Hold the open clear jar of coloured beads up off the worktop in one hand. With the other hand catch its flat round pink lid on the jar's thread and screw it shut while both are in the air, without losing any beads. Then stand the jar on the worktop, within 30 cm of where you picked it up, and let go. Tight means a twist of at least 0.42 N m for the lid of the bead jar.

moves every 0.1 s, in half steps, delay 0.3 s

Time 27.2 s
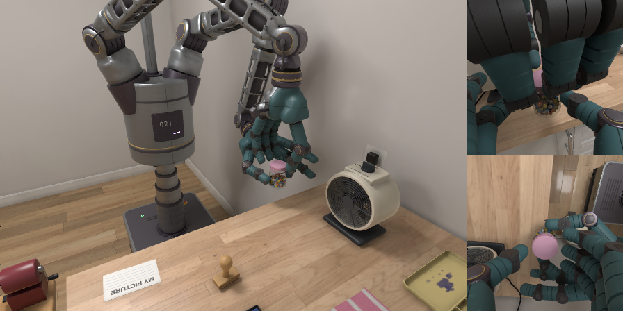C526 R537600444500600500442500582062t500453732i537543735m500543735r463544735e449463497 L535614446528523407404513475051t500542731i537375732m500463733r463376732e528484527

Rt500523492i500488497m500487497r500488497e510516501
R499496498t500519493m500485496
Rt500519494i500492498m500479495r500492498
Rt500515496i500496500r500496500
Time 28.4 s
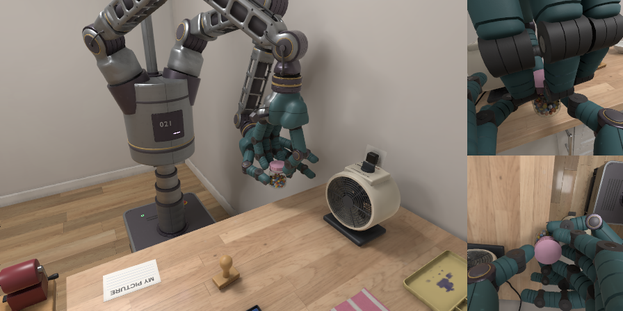C526 R537602443500600500442500582050t500465731i537528732m500543735r463527732e450466496 L535615446528523407404514475051t500542731i537375732m500463733r463376732e528484527

R492496500500580500500t500520493i500497499m500472493r500495499
R491496502498586499500t500520493m500471492e522506525
R491496502498586499500e524508526
R493496502500586500500e522512525
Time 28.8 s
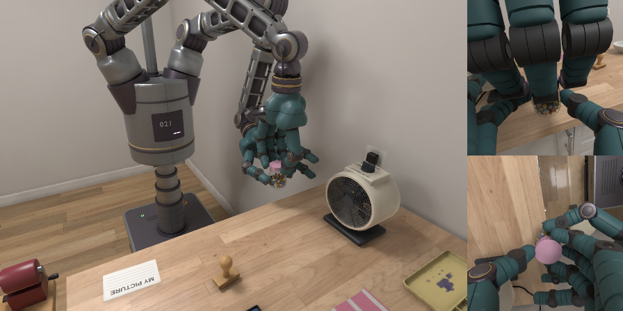C526 R537602443500600501471499596049t500467730i537523731m500544736r463524732e451466497 L535615446528523407404514475051t500542731i537375732m500463733r463376732e528484527

R493496502499586502500
R491496502499586502500
R493496502499586502500
R493496504499586502500
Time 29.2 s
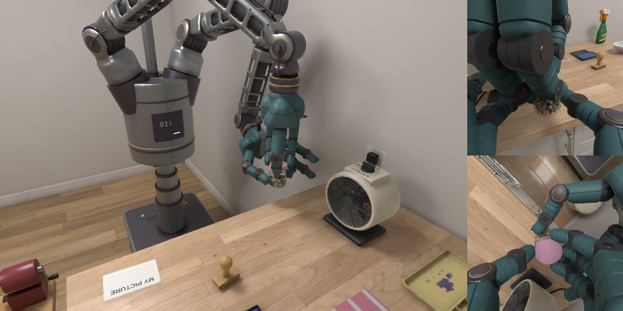C526 R536602443501600501531499595049t500467730i537522731m500544736r463523732e453465503 L535614446528523407404513475051t500542731i537375732m500462733r463376732e528484527

R493496504499584502500i500498500m500470492
R494496505499584502500e523518528
R494496505499586502500
R496496505499586502500
